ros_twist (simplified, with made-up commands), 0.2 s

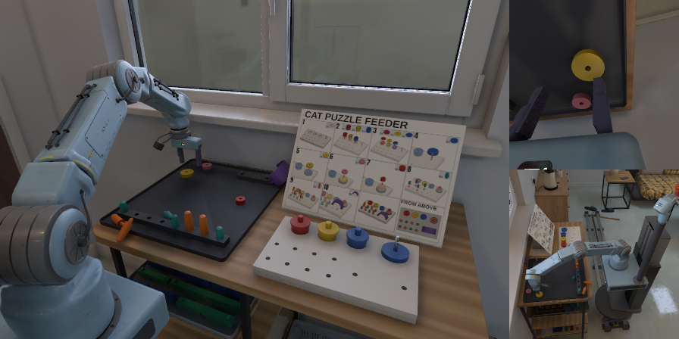R 691 221 62, -1 0 -100, 0 100 0, 62. Base. Camera -156 -474 532, 81 39 -44, 42 -91 -3

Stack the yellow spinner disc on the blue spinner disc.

twist: {linear: {x: 0.003, y: 0.060, z: -0.057}, angular: {x: 0.00, y: 0.00, z: 0.00}}
gripper: {position: 0.062}
cmd_vel: {linear: {x: 0.000, y: 0.000}, angular: {z: 0.00}}
